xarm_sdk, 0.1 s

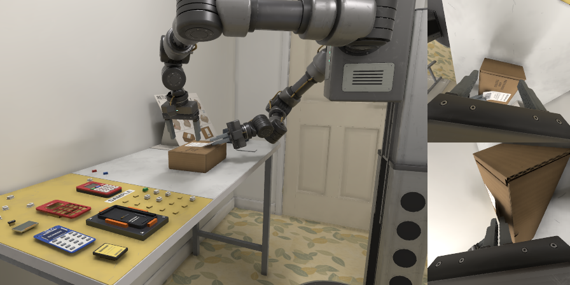R 538 -36 88, 86 43 -28, -32 2 -95, 6. L 577 150 141, -1 -34 -94, 100 -4 0, 85. Base. Camera 185 1013 308, 31 -93 -20, -95 -32 0
right.set_servo_cartesian([537.5, -36.4, 88.4, -106.5, 8.8, -66.2])
right.set_gripper_position(43)
left.set_servo_cartesian([576.5, 150.3, 140.9, -180.0, 19.8, 87.7])
left.set_gripper_position(656)
base.move(0.0, 0.0, 0.0)

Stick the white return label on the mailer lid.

right.set_servo_cartesian([537.7, -36.4, 92.3, -107.0, 8.8, -66.3])
right.set_gripper_position(101)
left.set_servo_cartesian([576.4, 150.2, 141.1, -180.0, 19.8, 87.7])
